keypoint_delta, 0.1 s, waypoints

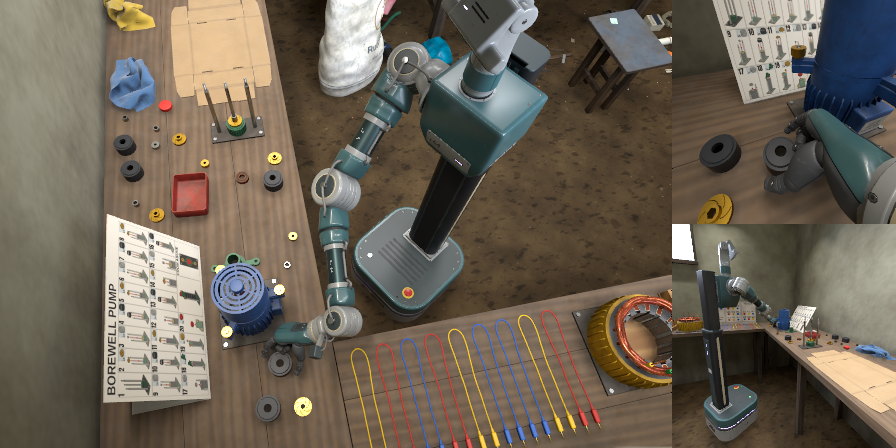R -106 1198 185, -27 80 -54, -89 0 45, 53, tips 15 0 124, 15 93 126, 6 44 74, -10 40 66, -21 39 59. Base. Camera 2036, 2 90 43, 100 -3 0

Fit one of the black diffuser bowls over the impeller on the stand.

R499506501498500502505500496t500500500i500500500m501500500r500500500l500500500 B500500500
